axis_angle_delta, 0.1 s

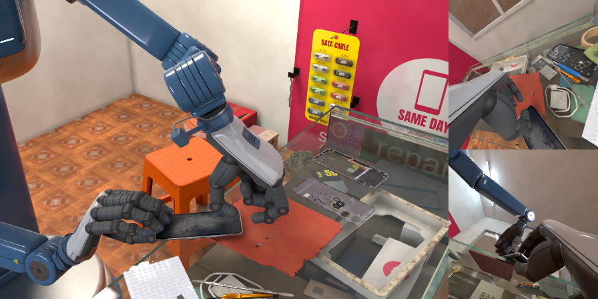R 710 -13 2, 89 45 0, 0 0 100, 23, tips 22 44 177, 29 88 178, 6 89 178, -18 89 173, -39 92 155. L 844 63 31, -12 -8 -99, -87 -47 14, 10, tips 24 -46 155, 24 -93 157, 9 -62 105, -14 -57 94, -30 -55 85. Camera 1224 -500 603, -51 68 -53, 80 60 1

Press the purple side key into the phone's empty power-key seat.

right position: 0.2 0.0 0.1; rotation: -0.41 0.70 -0.59 0.3; gripper: 1.1; thumb: 0.0 0.6 -0.2; index: 0.0 -0.4 -0.1; middle: 0.0 -0.3 -0.1; ring: 0.0 -0.4 0.0; little: 0.0 -0.5 0.0
left position: 1.5 -0.3 -0.3; rotation: 0.20 -0.56 -0.81 7.5; gripper: 0.9; thumb: 0.0 -0.2 0.0; index: 0.0 0.0 0.0; middle: 0.0 -0.1 0.0; ring: 0.0 0.0 0.0; little: 0.1 0.0 0.0
